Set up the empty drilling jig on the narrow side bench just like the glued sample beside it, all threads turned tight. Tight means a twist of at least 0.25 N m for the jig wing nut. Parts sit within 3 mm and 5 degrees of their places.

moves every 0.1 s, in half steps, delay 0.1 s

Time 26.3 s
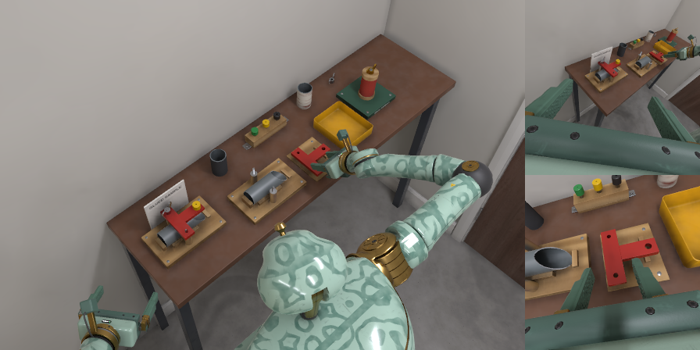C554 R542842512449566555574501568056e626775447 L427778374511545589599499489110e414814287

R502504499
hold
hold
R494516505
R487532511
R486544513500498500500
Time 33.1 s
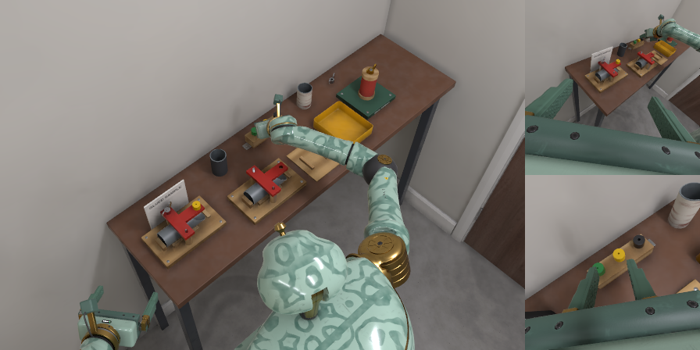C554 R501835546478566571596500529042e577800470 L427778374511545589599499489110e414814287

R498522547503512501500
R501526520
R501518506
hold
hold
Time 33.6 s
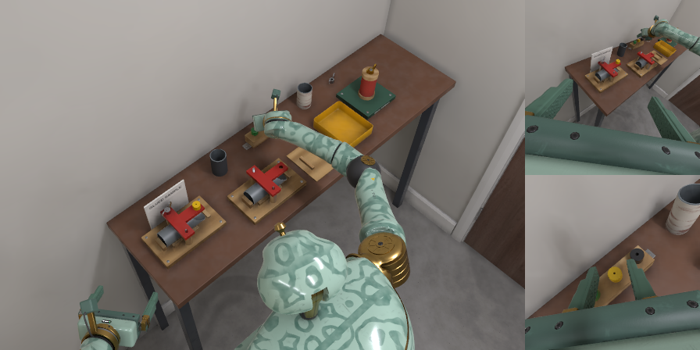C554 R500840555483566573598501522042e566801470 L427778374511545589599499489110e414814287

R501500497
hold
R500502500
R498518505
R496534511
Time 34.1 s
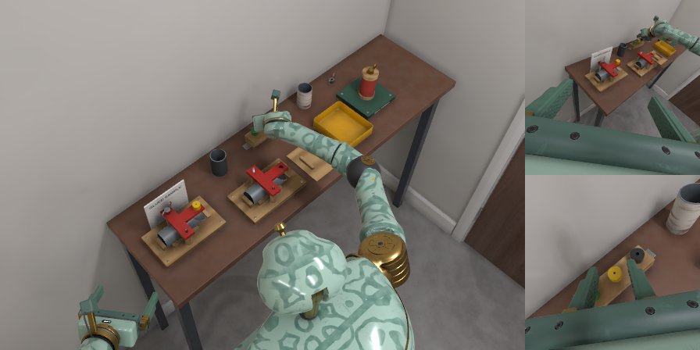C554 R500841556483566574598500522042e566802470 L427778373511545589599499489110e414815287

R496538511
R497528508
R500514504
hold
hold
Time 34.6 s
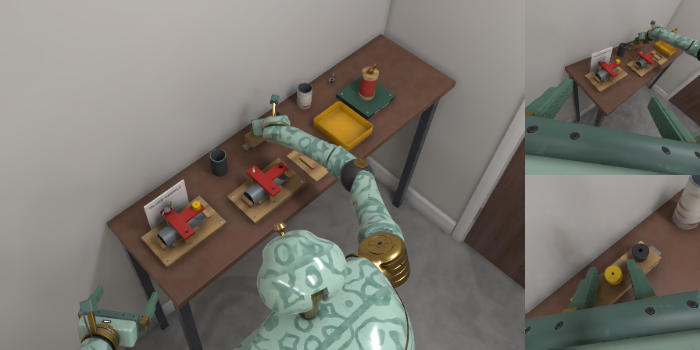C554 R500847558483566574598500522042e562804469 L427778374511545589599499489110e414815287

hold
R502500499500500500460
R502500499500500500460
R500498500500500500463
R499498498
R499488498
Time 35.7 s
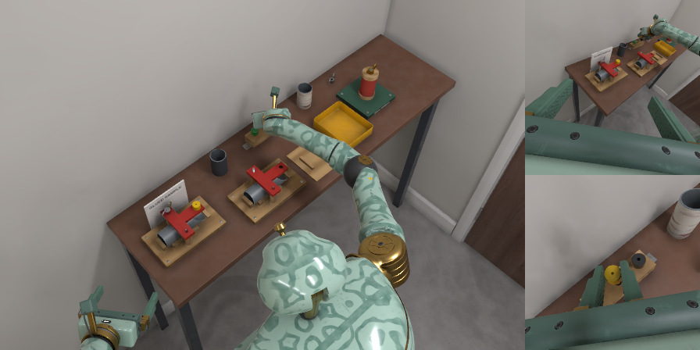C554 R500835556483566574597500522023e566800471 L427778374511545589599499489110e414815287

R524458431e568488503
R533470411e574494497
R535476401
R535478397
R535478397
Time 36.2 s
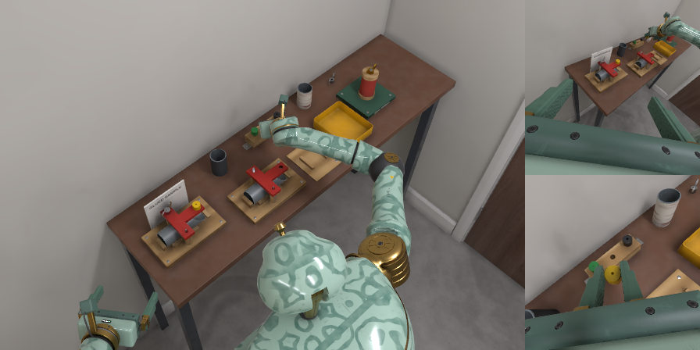C554 R507827533483565574597501522023e585797469 L427778374511545589599499488110e414815287

R534478399
R531482407
R525488419
R520498439500502500500
R511514468
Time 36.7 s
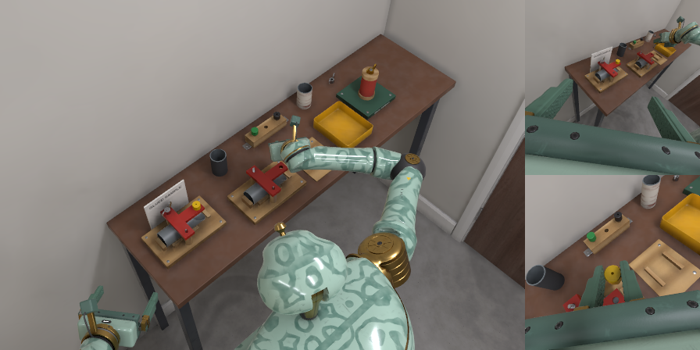C554 R513823513483566574597500522023e594794467 L427778373511545589599499488110e414815287

R505520487
hold
hold
hold
R493506490
R487512482
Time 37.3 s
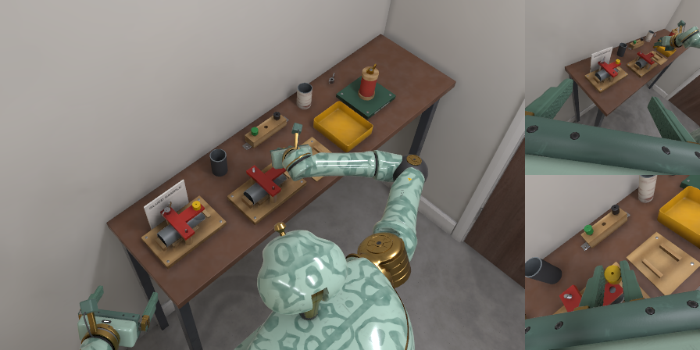C554 R514826510483566574598500522023e595795467 L427778373511545589599499489110e414815287

R486516480
R491516486
R497520493
R499522498
R500528500
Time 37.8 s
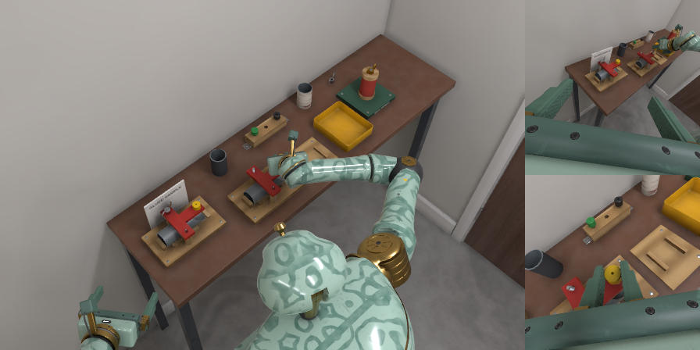C554 R512830506484566574598500522023e593797467 L427778374511545589599499489110e414815287

R500534500
R502530499
R501522497
R501512497
hold
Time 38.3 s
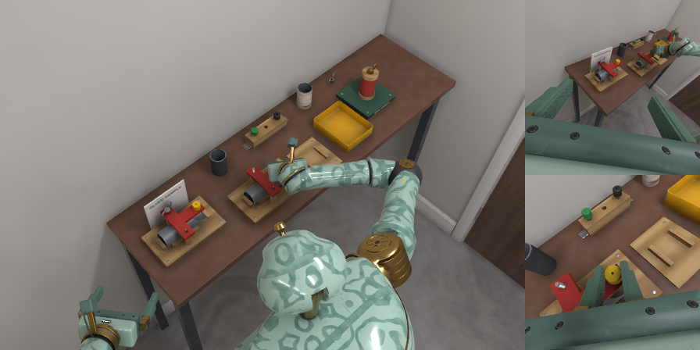C554 R512838506483566574598500522023e593800466 L427778374511545589599499489110e414815287

hold
hold
R500486500
R500470500
R502458499
R502458499
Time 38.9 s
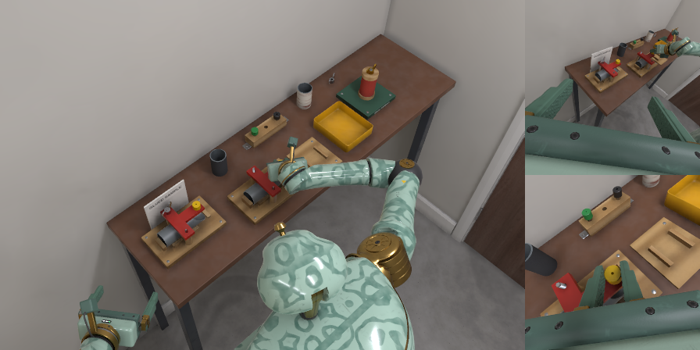C554 R512835507483566574598500522023e593799467 L427778374511545589599499489110e414815287

R500464500
R500472500
R500482500
hold
hold
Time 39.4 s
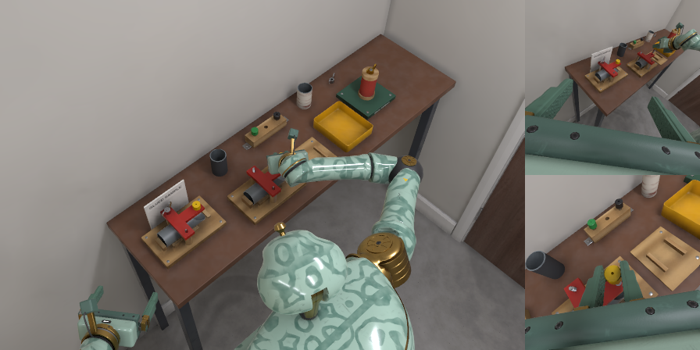C554 R512827506483566574598500522023e593797467 L427778374511545589599499489110e414815287

hold
hold
R500508500
R498516501502500499500
R498522501
R500522500
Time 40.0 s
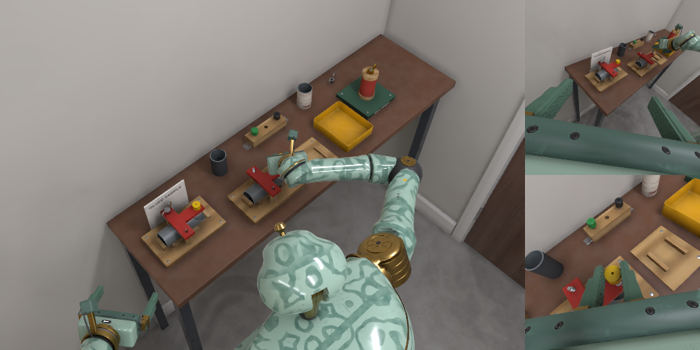C554 R511830507484565574598500522023e593798467 L427778374511545589599499489110e414815287

R502528499
R501538497
R500532500
R500524500
R502512499
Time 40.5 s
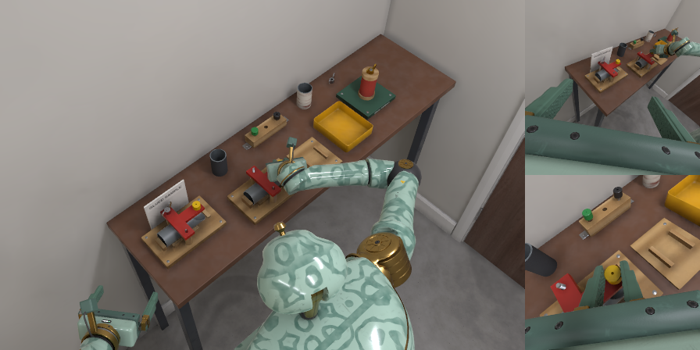C554 R511837507484565574598500522023e592800466 L427778374511545589599499489110e414815287

hold
hold
hold
R499498498501500502517
hold
hold
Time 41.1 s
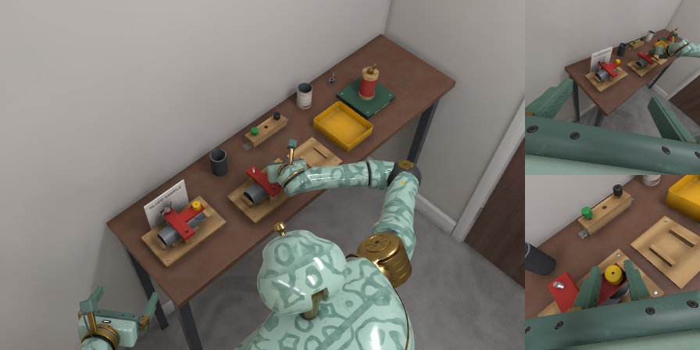C554 R511839507483565574598500522040e593801466 L427778374511545589599499489110e414815287

R502500499
R502492499
R500480500
R500466500
R501458502e503478505
R503462501
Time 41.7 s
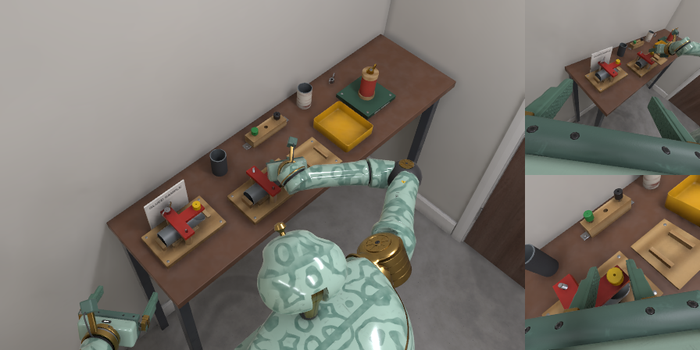C554 R511834507483565574598500522040e593798467 L427778374511545589599499489110e414815287

R500472500
R499482498
hold
hold
hold
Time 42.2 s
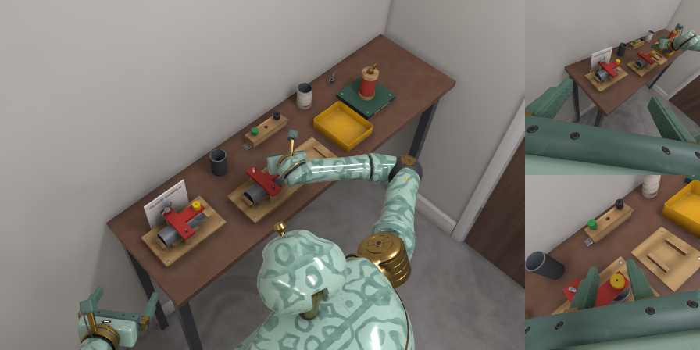C554 R511829507483565574598500522040e593797467 L427778374511545589599499489110e414815287

B501499500
B504494500
B508487500
B512480500
B516473500
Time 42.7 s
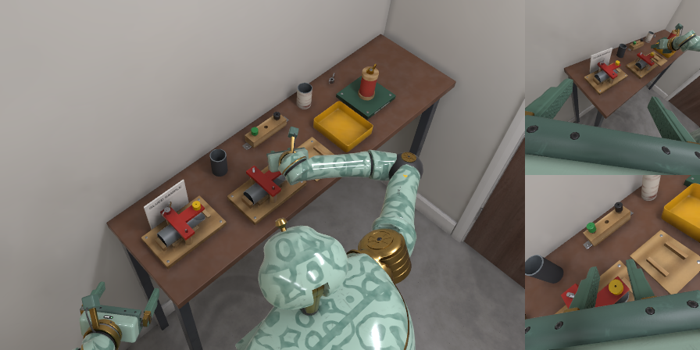C554 R513829512483565574598500522040e594797473 L429778379511545589599499489110e415815292

B520467500
B523462500
B525458500
B527455500
B529453500
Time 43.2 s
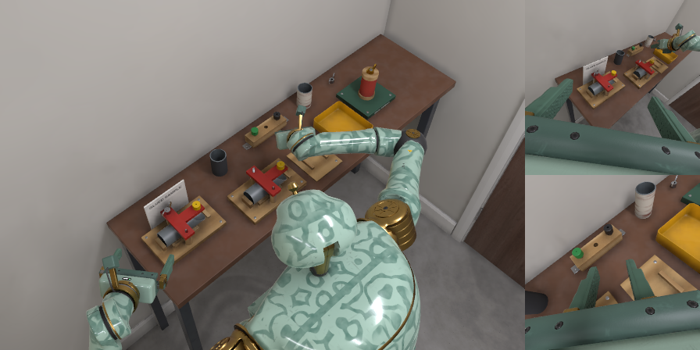C554 R518829532483565574598500522040e599797490 L434778399511545589599499489110e420815310

B530452499
R501500502 B529453499
B528453500
B527456500
B525460500
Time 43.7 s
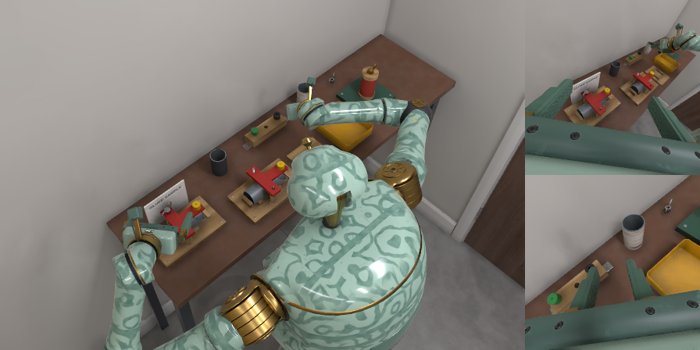C554 R526829560483565574598500522040e607797517 L442778426511545589599499488110e428815337

B522464500
B518469500
B514476500
B510483500
B507490500
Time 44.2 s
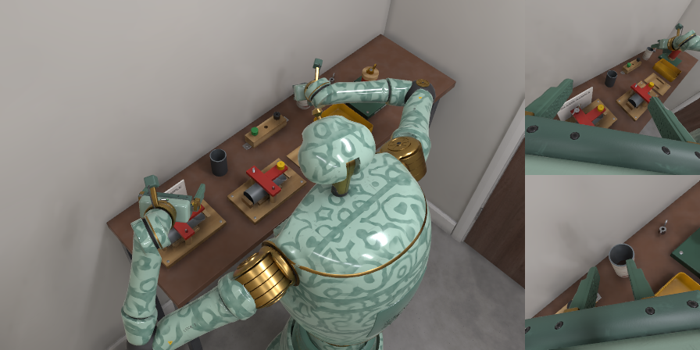C554 R532829578483565574598501522040e613797537 L448778445511545589599499488110e433815357

hold
hold
hold
hold
hold
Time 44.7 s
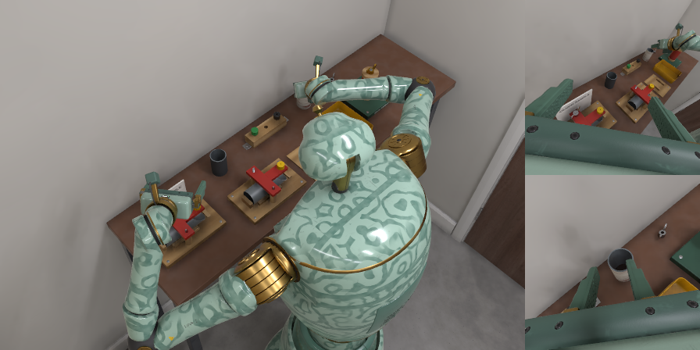C554 R532829580483565574598500522040e613797540 L448778446511545589599499488110e434814360

hold
hold
R511502514496504500497
R525508534493510499497
R542512555488514499500
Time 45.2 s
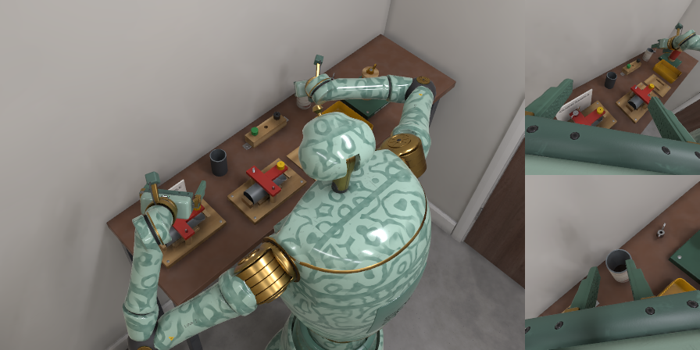C554 R533829582485566573598501520037e613796540 L448778446511545589599499488110e434815360

R554516570484518499500
R558516579482522500500
R558518579481522498500
R558516579481522498500
R560518578482522500500
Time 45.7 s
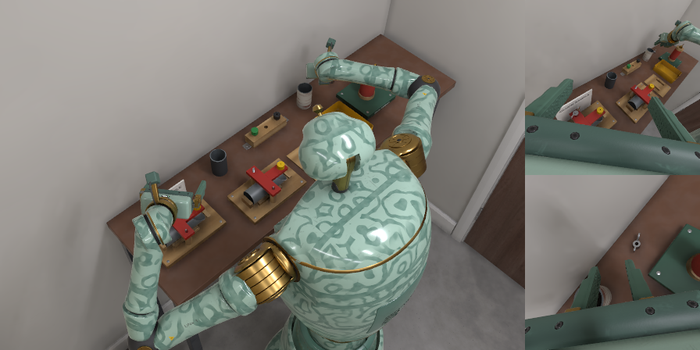C554 R549834603499578563600501500037e615794540 L448778447511545589599499488110e434815360

R558528574482522500500
R548538563484518499500
R533548546490512498500
R519552526496508500500
R509544509
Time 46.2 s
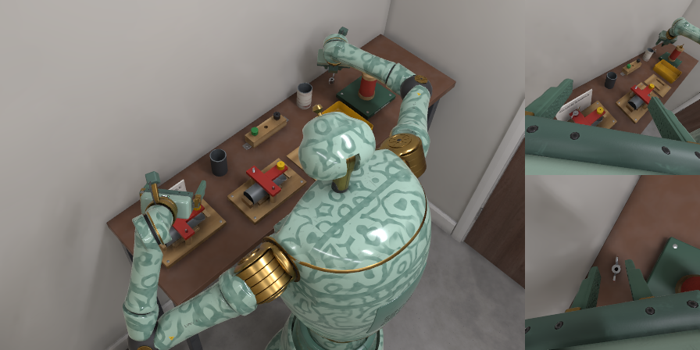C554 R559843617507585553599500486037e611796541 L448778447511545589599499488110e434815360

R504530503
R502514499
hold
R499500498500500500500
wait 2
R497510499500496500500
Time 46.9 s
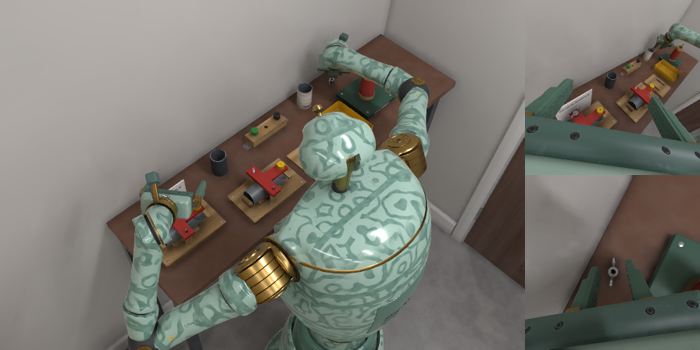C554 R560849617508585553599500485037e610799541 L448778447511545589599499488110e434815360

R495524498500494500500
R496534500500494500500
R497534504
R500528504
R502520504
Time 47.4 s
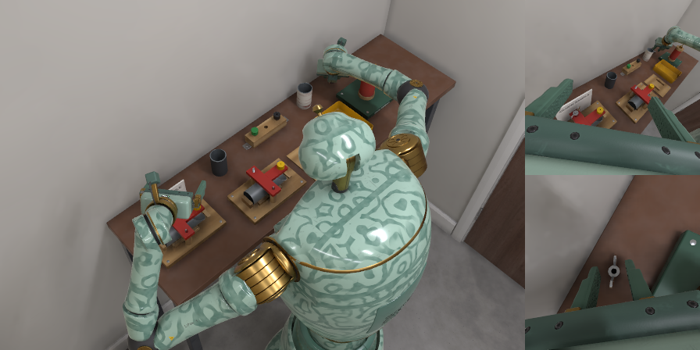C554 R559855618506585553599500489037e609801540 L448778447511545589599499488110e434815360

hold
hold
hold
R500500500500500500463
hold
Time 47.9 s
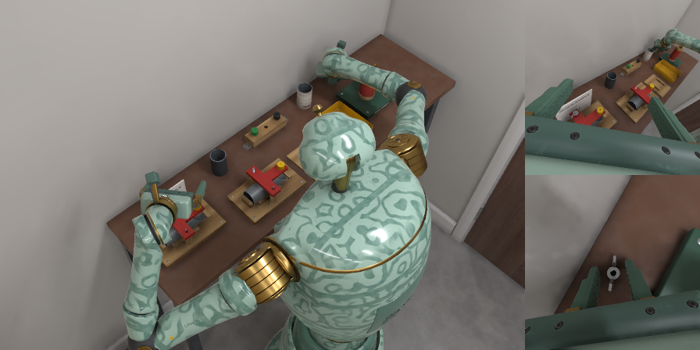C554 R559858618506585553599500489037e608802540 L448778447511545589599499488110e434815360

hold
hold
R499484498
R499462498
R497434493500496500500
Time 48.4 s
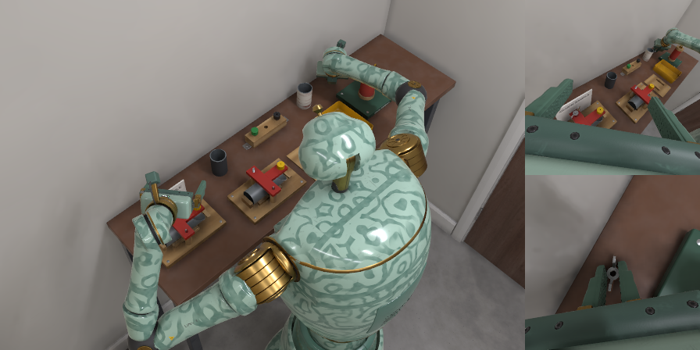C554 R559856618506585553599500489018e608802540 L448778447511545589599499488110e434815360

R490410485500492500500
R479406466500482500500
R467420445500472500500
R458444431500464500500e533470495
R455468424497462499500e528480493
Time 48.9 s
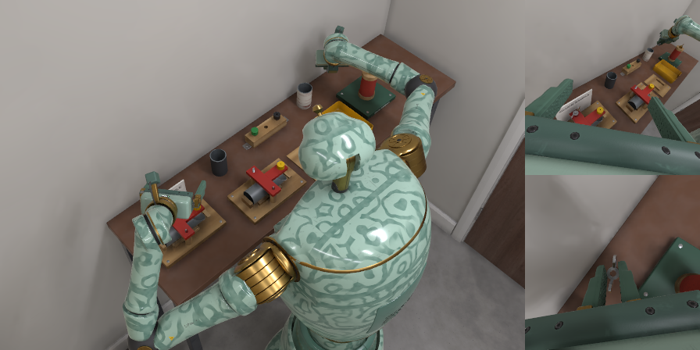C554 R554836610498584554600500504018e614795540 L448778447511545589599499488110e434815360

R454482422497460499500
R453488421498460501500
R453490421498460501500
R453490421498460501500
R453490421500458500500
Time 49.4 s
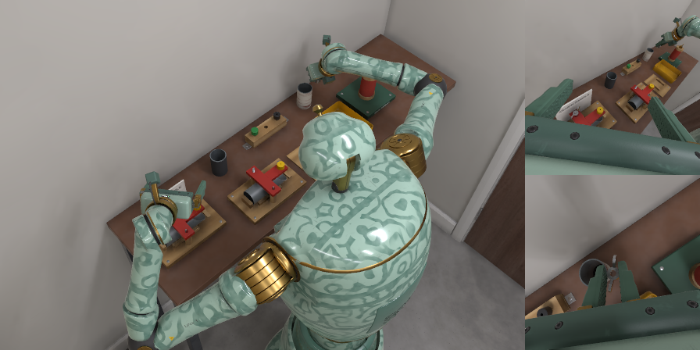C554 R541831590480585549592500538018e620792538 L448778447511545589599499488110e434815360

R453490421500460500500
R453490421498460501500
R453490421498460501500
R455490420497460499500
R454490418499460498500
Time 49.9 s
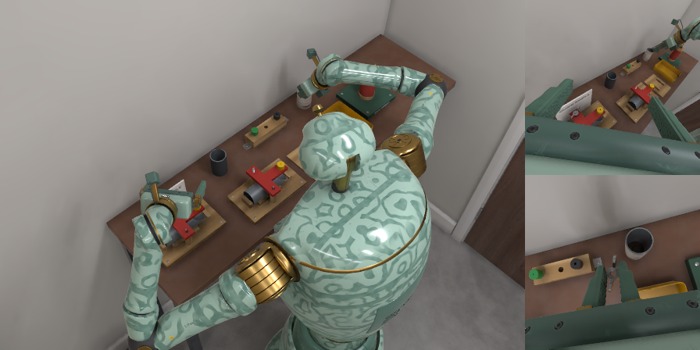C554 R529829570464585539573500568018e620792538 L448778447511545589599499488110e434815360

R454490418500460500500
R456490419498460501500
R456488419498460501500
R456488419498460501500
R456488419500460500500
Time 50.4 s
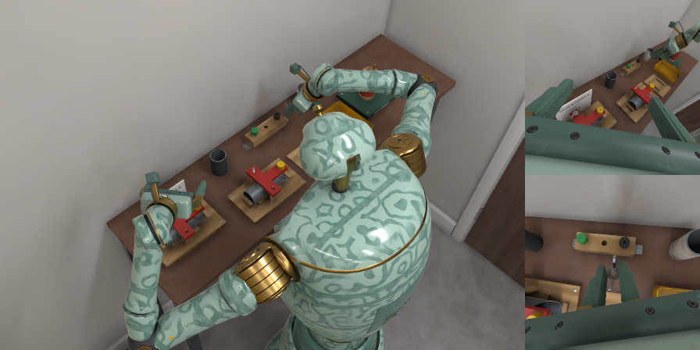C554 R516826546452585522541500591018e613794541 L448778447511545589599499488110e434814360

R456490419500460500500
R456490419498462501500
R458488418498462501500
R459488420500460500500
R459490420500460500500
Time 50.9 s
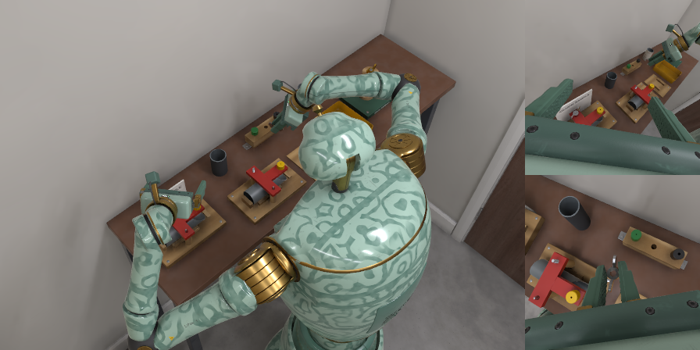C554 R504823525448585504506500600018e600796543 L448778447511545589599499488110e434814360

R459490420498460501500
R460492417498460501500
R464506426498464501500
R470528439500472500500
R480540459500482500500
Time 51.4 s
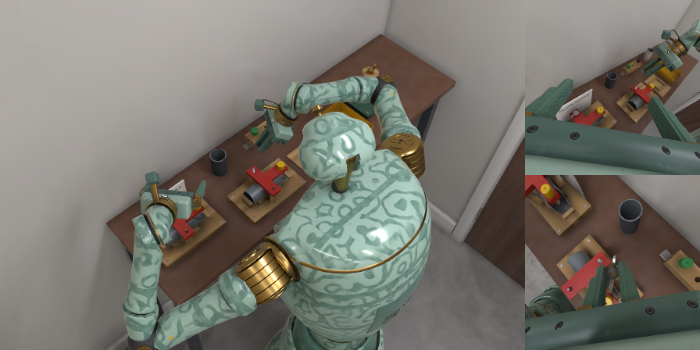C554 R495823508449585487476500597018e586799544 L448778446511545589599499488110e434814360

R492538479501490502500
R499526494
hold
hold
hold
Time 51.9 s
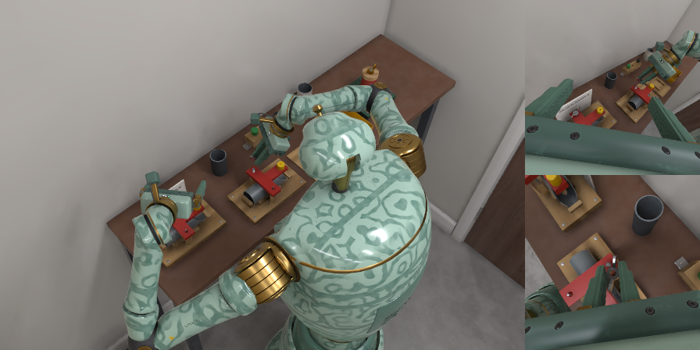C554 R493831504449585484470499595018e583805542 L448778447511545589599499488110e434814360

R493506490
R487514482503500501500
R484518481
R489516486503500501500
R494516492
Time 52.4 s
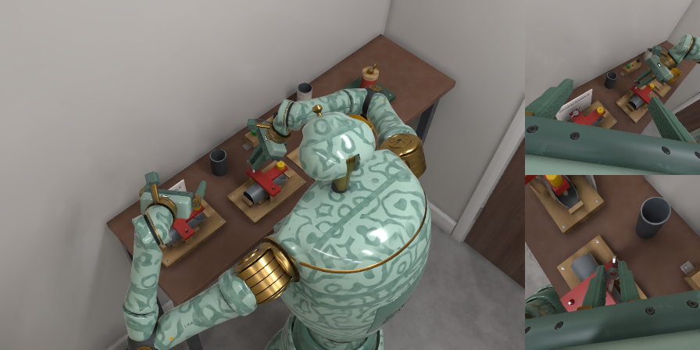C554 R490834501449585486470498595018e580806541 L447778446511545589599499488110e434815360

R498514496
R502514499
R500512500501506502500
R501508502501536502500
R501502502500568500500
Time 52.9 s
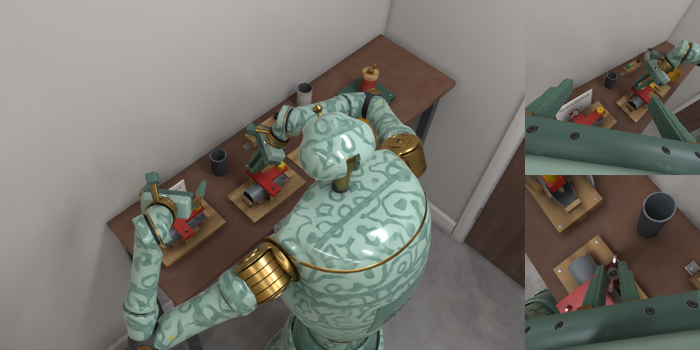C554 R490837500448585488474497597018e580809540 L448778447511545589599499488110e434815360

R501502502499584498500
R501502502499588498500
R501502502500590500500
R500502500501582502500
R500502500499552503500
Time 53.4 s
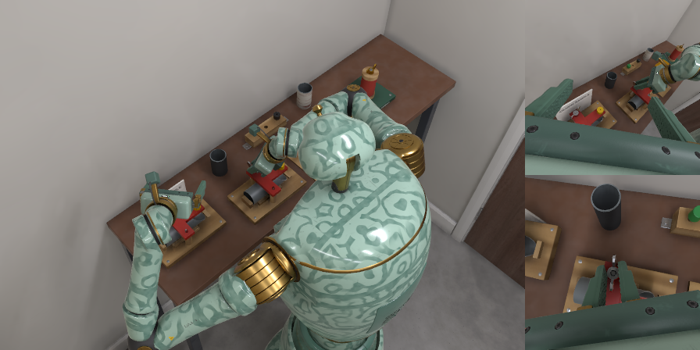C554 R490837501455585528548496588018e565804538 L448778447511545589599499488110e434815360

R499502498498520501500
hold
hold
R499502498500500500538
hold
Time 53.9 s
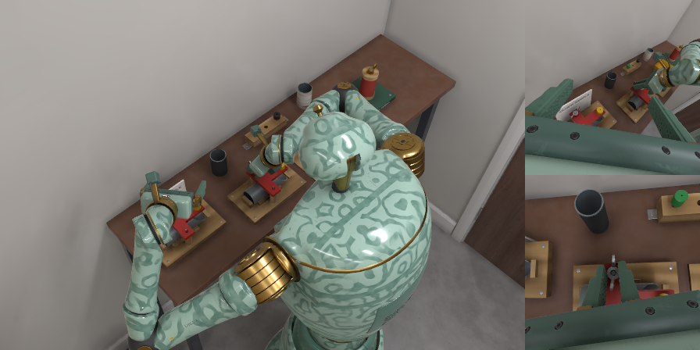C554 R490837501460585535561496579020e558799537 L448778447511545589599499488110e434815360

hold
R502498499
R502498499497500499500
R502500499491500491500
R502502499485500483500
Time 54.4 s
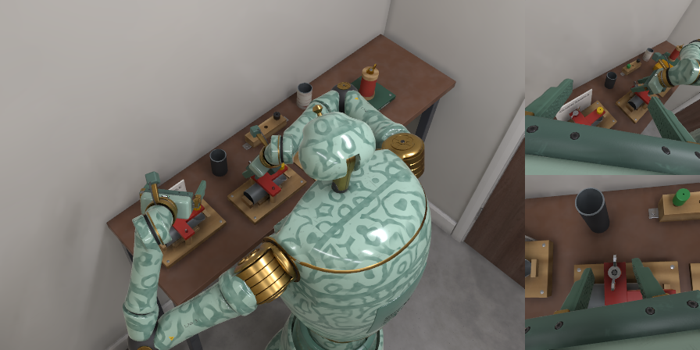C554 R490838501462587533561497579056e558799537 L448778446511545589599499488110e434815360

R502500499480500476500
R504500498478500473500
R504500498477500471500
R504500498477500471500
R504498498475502472500
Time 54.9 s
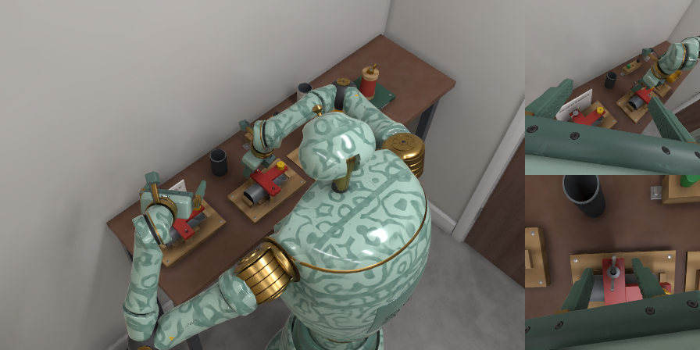C554 R491838501481597517560498580056e556796537 L448778447511545589599499488110e434815360

R504498498477502476500e487494495
R503498496482500480500
R503498496489500486500
R502498499494500492500
hold
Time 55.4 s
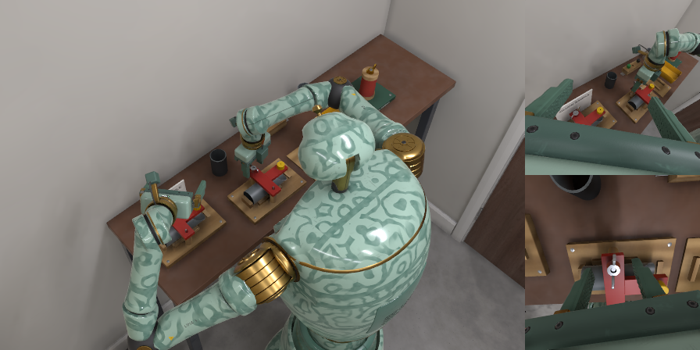C554 R491837500500600500561500579056e553793536 L448778447511545589599499488110e434814360

hold
R500498500
R499498498
R501494493
R503490483
R509492463
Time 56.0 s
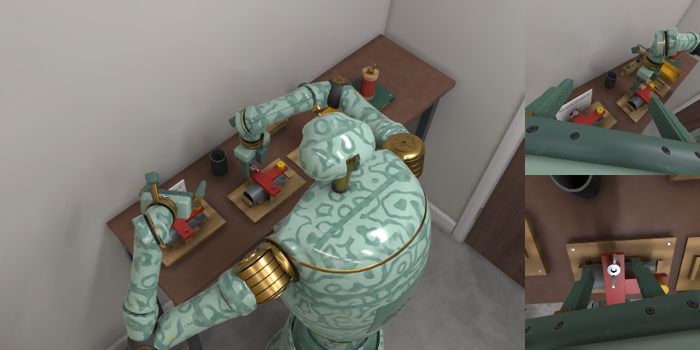C554 R491837500500600500561500579056e553793536 L448778447511545589599499488110e434815360

R512496446
R491498440
R463500451
R441500479
R436500511
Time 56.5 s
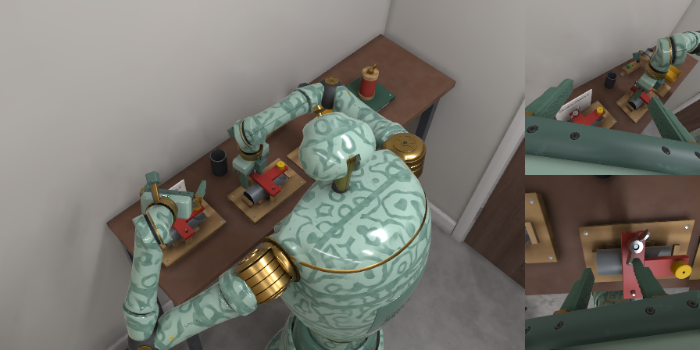C554 R487836488500600500561500579056e543790530 L448778447511545589599499488110e434815360

R456498543
R484500563e515516508
R519500562
R548500544
R562500514
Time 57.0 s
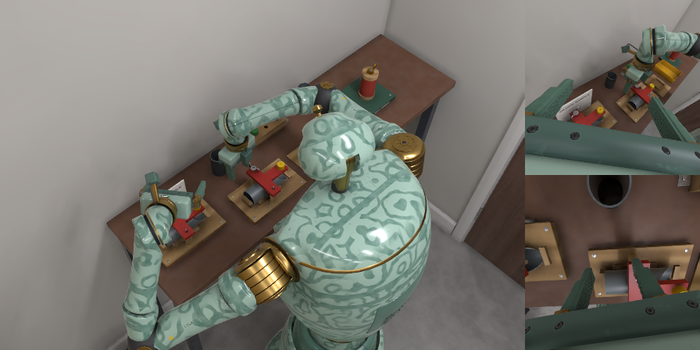C554 R481836498500600499561500579055e544792531 L447778446511545589599499488110e434815360

R562500481
R541500451
R511500435
R476498441
R450500460
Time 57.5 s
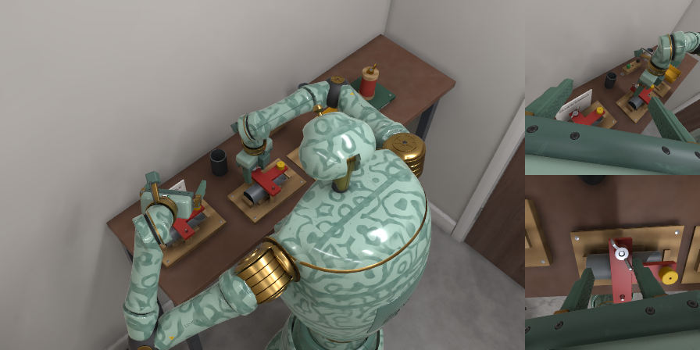C554 R492837492499600500561500579056e550791535 L448778447511545589599499488110e434815360

R439500494
R444500527
R469498555e504514500
R498500565
R534500552
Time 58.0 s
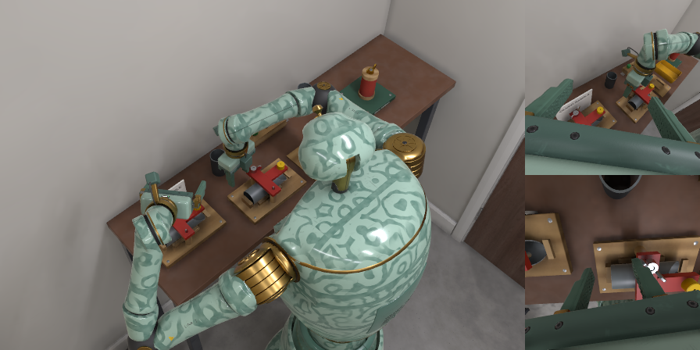C554 R480837493501600500561500579055e542792529 L447778446511545589599499488110e434814360

R558500532
R563500496
R554500465
R527500440
R495500434
